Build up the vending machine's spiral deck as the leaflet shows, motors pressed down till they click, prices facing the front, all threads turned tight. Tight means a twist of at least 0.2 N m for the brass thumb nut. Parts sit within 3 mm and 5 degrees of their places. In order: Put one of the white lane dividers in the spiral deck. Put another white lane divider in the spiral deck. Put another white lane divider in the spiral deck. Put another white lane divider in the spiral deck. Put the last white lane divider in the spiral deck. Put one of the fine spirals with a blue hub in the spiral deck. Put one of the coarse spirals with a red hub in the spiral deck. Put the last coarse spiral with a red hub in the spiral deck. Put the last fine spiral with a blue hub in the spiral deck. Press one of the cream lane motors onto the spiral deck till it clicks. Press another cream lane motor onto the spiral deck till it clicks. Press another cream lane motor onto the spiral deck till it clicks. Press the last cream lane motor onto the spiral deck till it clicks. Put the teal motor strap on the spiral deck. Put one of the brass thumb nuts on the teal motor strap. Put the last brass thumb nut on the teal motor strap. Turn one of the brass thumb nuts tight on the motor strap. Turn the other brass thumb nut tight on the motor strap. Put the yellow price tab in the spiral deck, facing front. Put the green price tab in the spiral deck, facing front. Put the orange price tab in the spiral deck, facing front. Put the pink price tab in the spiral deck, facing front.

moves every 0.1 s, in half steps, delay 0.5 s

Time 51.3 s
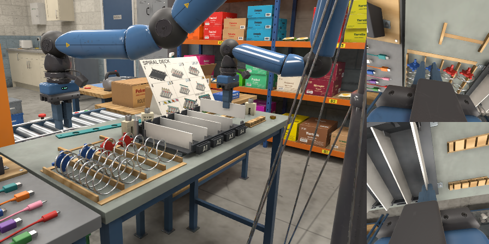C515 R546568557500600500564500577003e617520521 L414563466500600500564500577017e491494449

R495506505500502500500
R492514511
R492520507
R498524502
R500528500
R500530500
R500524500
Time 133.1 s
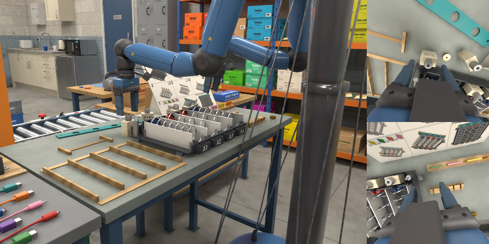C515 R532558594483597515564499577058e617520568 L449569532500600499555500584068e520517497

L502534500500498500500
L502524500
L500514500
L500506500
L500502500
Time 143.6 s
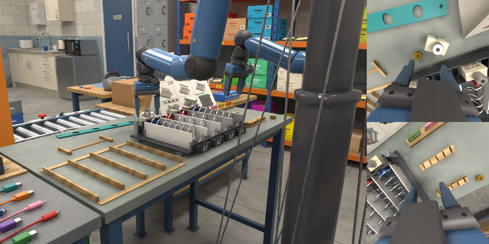C515 R555558576490597520587499549058e625520521 L466575550500600500595500530068e515519487

hold
hold
hold
hold
L499490514500502500500
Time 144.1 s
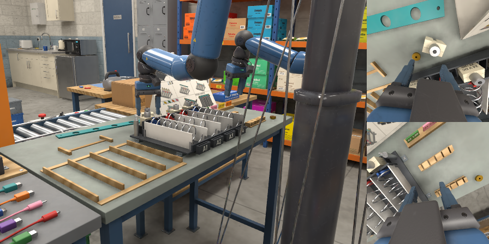C515 R555558577490598520587499549058e626520522 L467575551500600500595500530068e515519487

L497480526500506500500
L494470540500508500500
L493468545500510500500
L491476543500510500500
L495488536500508500500
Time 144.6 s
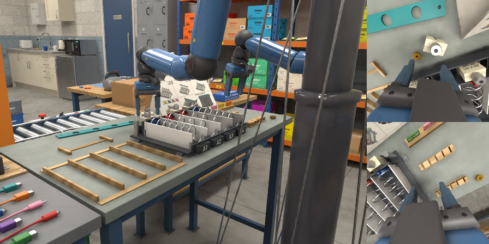C515 R555558576490597520587499549058e625520521 L466574551500600500596500530068e514518488

L498500520
L499508506
hold
hold
L500500500
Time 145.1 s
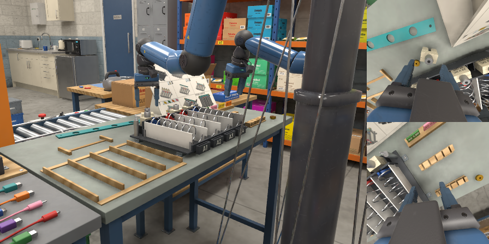C515 R555558576490597520587499549058e625520521 L464568562500600500598500521068e509516497

hold
hold
hold
hold
hold
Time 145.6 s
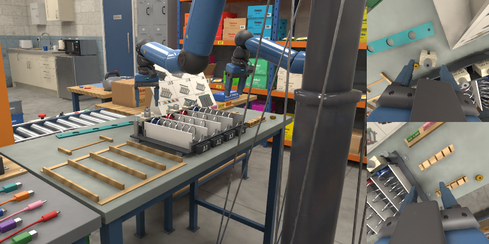C515 R555558576490597520587499549058e625520521 L464569563500600500598500521068e509515497

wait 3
L500510498
L500520498
L502532498
L500538498
L500538498
L500534498
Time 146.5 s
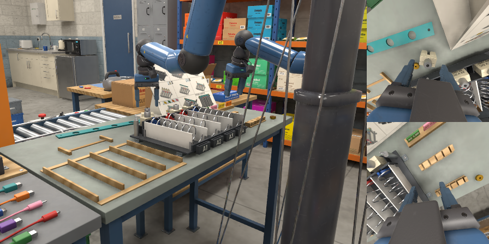C515 R555558576490597520587499549058e625520521 L464570563500600500598500521068e509515497

L500524500
L500514500
L500506500
hold
hold
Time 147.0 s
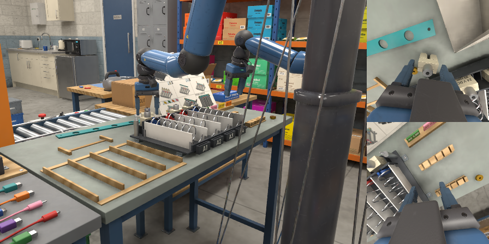C515 R555558576490597520587499549058e625520521 L464579563500600500598500521068e509516497

L500500500500500500460
L500500500500500500460
L500498500500500500460
L500498500500500500460
L500500500500500500460
L500498500500500500490
L500496500500500500490
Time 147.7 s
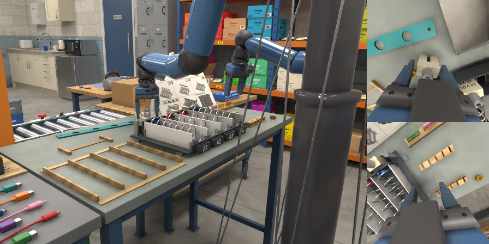C515 R555558576490597520587499549058e625520521 L464582563500600500598500521067e509515497

L500478500500500500490
L502458500
L502436498
L502422498500502500500
L506432493500520500500
L511452488498542500500
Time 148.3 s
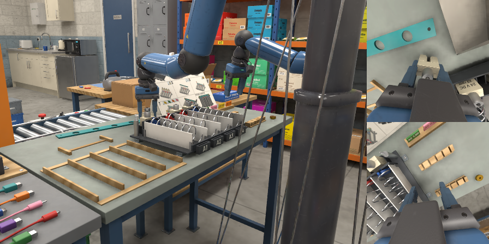C515 R555558576490597520587499549058e625520521 L464581563500600500598500521050e509516497

L513468486498556500500
L513476484500562500500
L516480483500564500500
L516482483498564500500
L515486485498564500500
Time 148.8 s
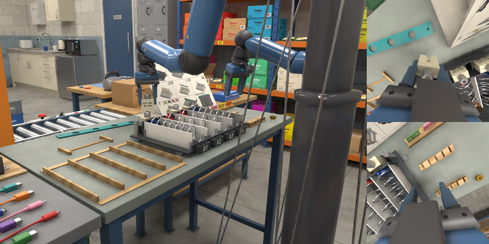C515 R555558576490597520587499549058e625520521 L465564562500600500599500511050e510516496

L515488485500562500500
L515488485500562500500
L516490483500564500500
L514492482500564500500
L514492482500564500500
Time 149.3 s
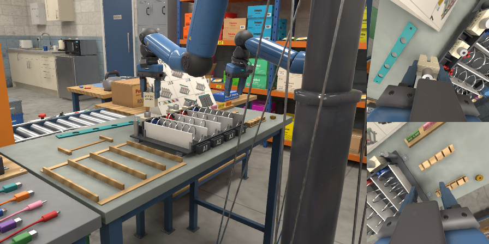C515 R555558576490597520587499549058e625520521 L469558557500600499588500453050e513517493

L516494483500564500500
L515496485500564500500
L515498485498564500500
L515500485498564500500
L515502485500564500500
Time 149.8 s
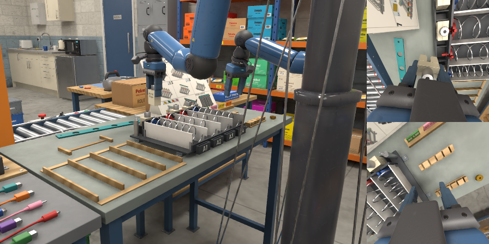C515 R555558576490597520587499549058e625520521 L473555553500600500546500411050e516519488

L516506483500562500500
L516512483500562500500
L513520484500562500500
L511534488500548500500
L508544491500532500500
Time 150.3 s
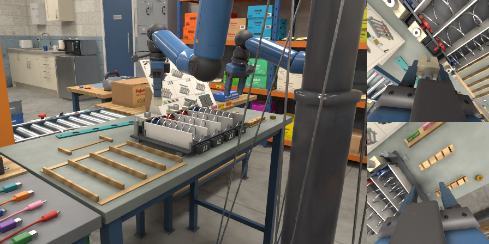C515 R555558576490597520587499549058e625520521 L478555549500600499487499401050e519520484

L505538495500516500500
L500524498
L500512500
hold
hold
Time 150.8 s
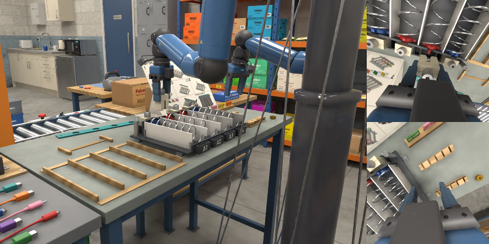C515 R555558576490597520587499549058e625520521 L481561545499600500440499420050e523520478

hold
hold
hold
hold
L500508500500502498500
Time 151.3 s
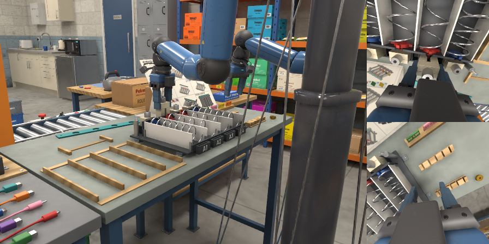C515 R555558576490597520587499549058e625520521 L481566545499600500436500423050e523520477

L500518500
L500522500
L500520500
L500518500
L500514500
L500508500
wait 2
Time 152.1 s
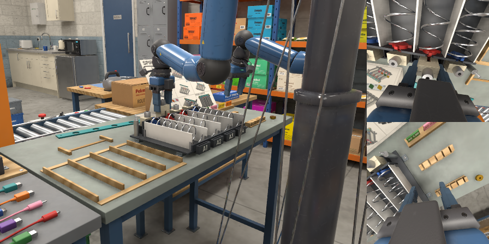C515 R555558576490597520587499549058e625520521 L481570545500600500436500424050e523520477

hold
L500504500
L500512500
L500516500
L500516500
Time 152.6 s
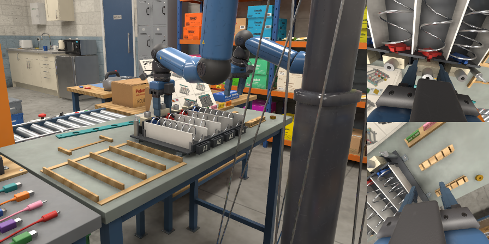C515 R555558576490597520587499549058e625520521 L481573545500600500436500424050e523520477

L500518500
L500520500
L500524498
L500530498
L500532498
hold
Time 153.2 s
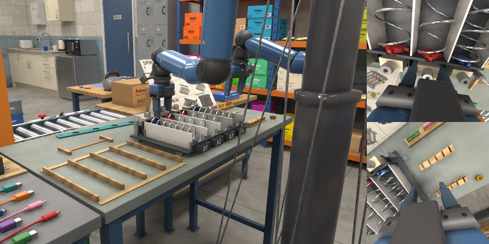C515 R555558576490597520587499549058e625520521 L481577545500600500436500424050e523520477

L500522498
L500514498
L500506498
L500500498
L500496500
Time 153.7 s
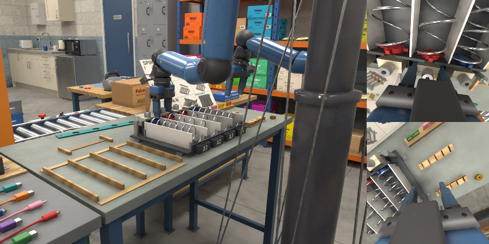C515 R556558576489597520587499549058e626520521 L481577545500600500436500423050e523520477

L500494500
hold
hold
hold
hold
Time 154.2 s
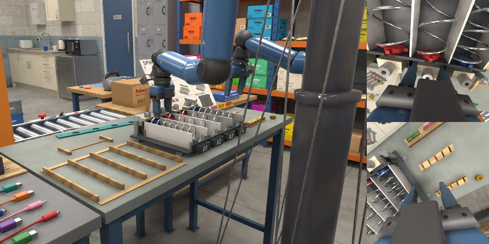C515 R555558576490597520587499549058e625521522 L481577545500600500436500423050e523521477

hold
L500494500500500500510
L500494500500500500509
hold
L502496498
L502492498
L500476498
L496452499500498500500
L492432500498494500500
L477428503498484500500
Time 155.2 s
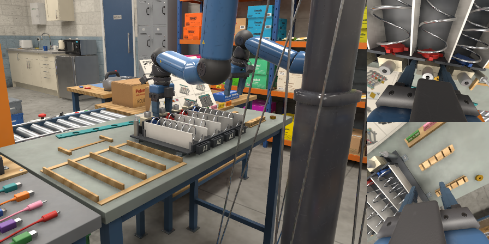C515 R555558576490597520587499549058e625520521 L481576545500600501436500423059e523520477

L454438507500470500500
L432458510500456500500
L419482514498448500500
L413502514498444500500
L413516514500442500500
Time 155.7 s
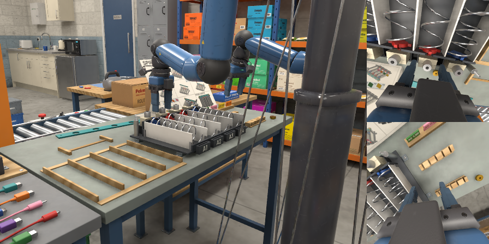C515 R555558576490597520587499549058e625520521 L480564545500600500438500421059e521520479

L414524513500442500500
L414532513500442502500
L413538514500442502500
L415544515500442502500
L418550513500444502500
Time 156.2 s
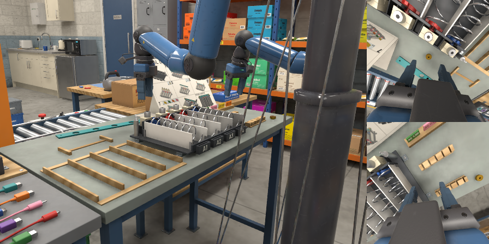C515 R555558576490597520587499549058e625520521 L460558548501600499479500402059e509517491

L420556512500446500500
L432554510500454500500
L451548510500468502500
L470538506500480502500
L489526502
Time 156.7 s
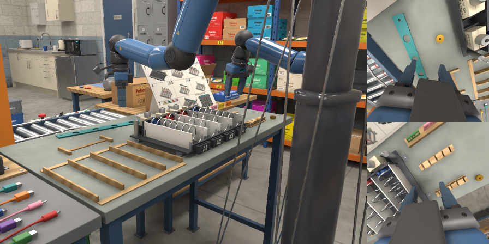C515 R555558576490597520587499549058e625520521 L436568552501600499534499406059e493510500

L500514500
L502506500
hold
hold
hold
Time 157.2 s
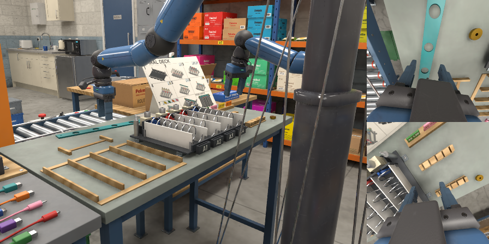C515 R555558576490597520587499549058e625520521 L422581554502600498563498422059e481500507

hold
hold
L500498500
hold
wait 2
L500510500
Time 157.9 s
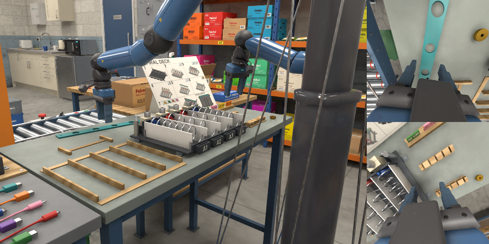C515 R555558576490597520587499549058e625520521 L422582554501600499562498422059e481500507

L500522500500498500500
L500528500
L500530500
L500524500
L500516500
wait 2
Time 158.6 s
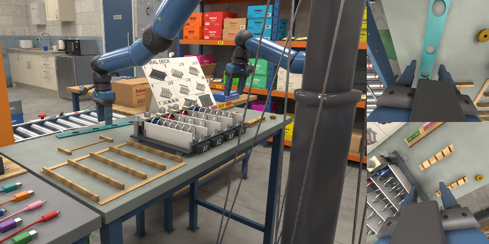C515 R555558576490597520587499549058e625520521 L422586554501600499563498422059e479498509

hold
L500500500500498500500
hold
hold
L502500500500500500460
